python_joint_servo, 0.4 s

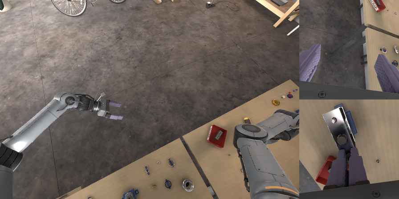R joints 43 19 86 54 76 -47 101, 288 -673 150, 0 0 -100, -97 -23 0, 9. L joints 42 50 -63 83 -57 24 -133, 462 170 261, -4 -80 -59, -89 -24 38, 94. Torso joints 712. Base. Camera 219 -3 972, 40 -2 -92, -4 -100 0
right.servo_j([0.752, 0.337, 1.494, 0.950, 1.333, -0.820, 1.756])
right.gripper.move(0.009)
left.servo_j([0.737, 0.869, -1.095, 1.449, -0.987, 0.421, -2.320])
left.gripper.move(0.094)
torso.move(0.712)
base.move(0.000, 0.000, 0.000)

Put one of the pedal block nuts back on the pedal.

right.servo_j([0.823, 0.347, 1.611, 0.961, 1.310, -0.693, 2.156])
right.gripper.move(0.024)
